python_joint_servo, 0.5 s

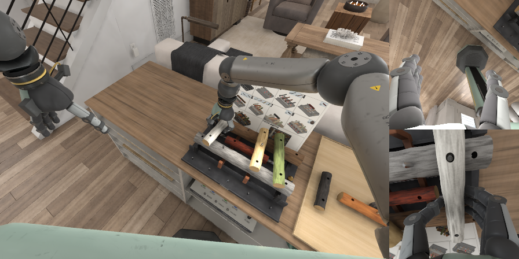R joints 93 10 -116 68 -66 12 94, 613 -69 124, 1 2 -100, 55 83 2, 39, tips 0 -29 145, 23 28 147, 0 28 147, -23 28 147. L joints 160 62 -140 131 -85 31 -123, 376 344 382, 0 0 -100, 0 -100 0, 126, tips 0 76 145, 23 -74 147, 0 -74 147, -23 -74 147. Torso joints 748. Base. Camera 129 8 732, 60 5 -80, 8 -100 0
right.servo_j([1.629, 0.168, -2.028, 1.195, -1.149, 0.209, 1.645])
right.gripper.move(0.039)
right.move_thumb(0.000, -0.029, 0.145)
right.move_index(0.023, 0.028, 0.147)
right.move_middle(0.000, 0.028, 0.147)
right.move_ring(-0.023, 0.028, 0.147)
left.servo_j([2.800, 1.085, -2.441, 2.295, -1.475, 0.541, -2.141])
left.gripper.move(0.126)
left.move_thumb(0.000, 0.076, 0.145)
left.move_index(0.023, -0.074, 0.147)
left.move_middle(0.000, -0.074, 0.147)
left.move_ring(-0.023, -0.074, 0.147)
torso.move(0.748)
base.move(0.000, 0.000, 0.000)

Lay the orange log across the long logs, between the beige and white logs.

right.servo_j([1.652, 0.168, -2.043, 1.210, -1.141, 0.227, 1.660])
right.gripper.move(0.048)
right.move_thumb(0.000, -0.034, 0.145)
right.move_index(0.023, 0.033, 0.147)
right.move_middle(0.000, 0.032, 0.147)
right.move_ring(-0.023, 0.033, 0.147)
left.servo_j([2.801, 1.086, -2.441, 2.296, -1.476, 0.540, -2.141])
